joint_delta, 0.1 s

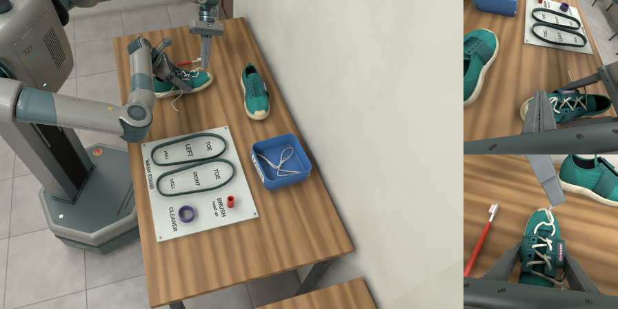R joints 68 -12 -96 101 -146 86 80, 465 291 35, 48 33 -81, 57 -82 -1, 79. L joints 33 64 -29 106 -77 79 -21, 540 330 107, 9 -64 -77, -77 -53 35, 0. Torso joints 703. Base. Camera 919 -734 1114, -13 55 -83, 97 25 1

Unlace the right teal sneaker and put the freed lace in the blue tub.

R501498499495506500495491 L491497496483493497480514 B500500500
